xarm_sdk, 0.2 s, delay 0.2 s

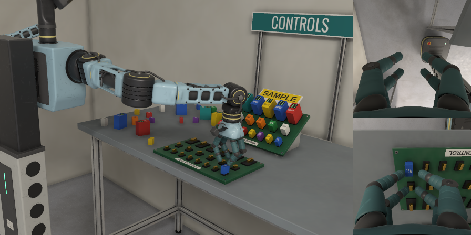R 269 -672 62, 1 3 -100, 12 99 3, 23, tips 19 -20 130, 19 19 130, -19 13 129, -19 -13 129. L 298 375 222, 0 0 -100, 0 -100 0, 34, tips 19 25 131, 19 -25 131, -19 -25 131, -19 25 131. Base. Camera -735 -1256 541, 75 60 -28, 63 -77 2
right.set_servo_cartesian([268.9, -671.8, 62.2, 178.4, 0.5, 172.9])
right.set_gripper_position(177)
right.move_thumb(18.5, -20.4, 130.0)
right.move_index(18.6, 19.1, 130.2)
right.move_middle(-18.6, 12.9, 128.6)
right.move_ring(-18.6, -13.0, 128.6)
left.set_servo_cartesian([298.3, 375.4, 222.1, -179.9, 0.1, 0.0])
left.set_gripper_position(261)
left.move_thumb(18.6, 25.4, 131.1)
left.move_index(18.6, -25.1, 130.6)
left.move_middle(-18.6, -25.1, 130.6)
left.move_ring(-18.6, 25.4, 131.3)
base.move(0.0, 0.0, 0.0)

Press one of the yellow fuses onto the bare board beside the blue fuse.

right.set_servo_cartesian([283.5, -575.7, 84.2, 178.6, 0.5, 179.3])
right.set_gripper_position(215)
right.move_thumb(18.5, -22.6, 130.9)
right.move_index(18.6, 22.2, 130.7)
right.move_middle(-18.6, 21.8, 131.2)
right.move_ring(-18.6, -21.9, 131.2)
left.set_servo_cartesian([298.1, 375.8, 222.0, -179.9, 0.1, 0.0])
left.set_gripper_position(265)
left.move_thumb(18.6, 25.2, 130.9)
left.move_index(18.6, -25.5, 130.6)
left.move_middle(-18.6, -25.5, 130.6)
left.move_ring(-18.6, 25.4, 130.6)
base.move(-0.1, 0.1, 0.0)
